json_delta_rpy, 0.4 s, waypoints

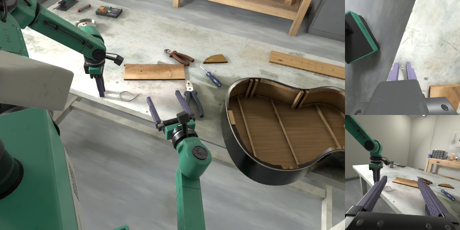R 411 266 158, 3 100 0, 100 -3 0, 80. L 258 513 12, 0 0 -100, 33 95 0, 18. Camera 195 -242 714, 29 59 -75, 92 -39 5

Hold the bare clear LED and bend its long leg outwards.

{"right": {"position": {"x": -0.1, "y": 0.1, "z": 0.1}}, "left": {"position": {"x": 0.2, "y": 0.2, "z": -0.2}, "rotation": {"roll": -0.1, "pitch": 0.1, "yaw": 0.0}, "grip": 0.00}}
